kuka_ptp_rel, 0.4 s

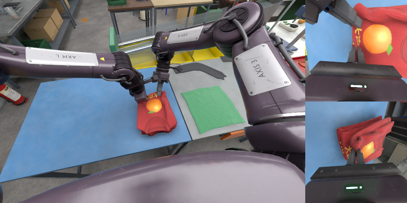R joints 105 13 -139 63 -63 67 51, 504 -134 105, -51 26 -82, -85 1 53, 6. L joints 106 12 -117 98 -48 0 84, 496 -57 105, 23 -26 -94, -97 1 -24, 6. Torso joints 714. Base. Camera 127 -16 613, 54 -12 -83, -22 -98 0

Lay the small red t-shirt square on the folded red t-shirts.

R: PTP_REL {A1 -0.50, A2 -0.44, A3 -0.40, A4 -0.85, A5 0.28, A6 0.32, A7 -0.17}
R: GRIP(4.4)
L: PTP_REL {A1 -1.31, A2 -1.04, A3 0.81, A4 -6.04, A5 -1.82, A6 9.20, A7 -2.28}
L: GRIP(4.4)
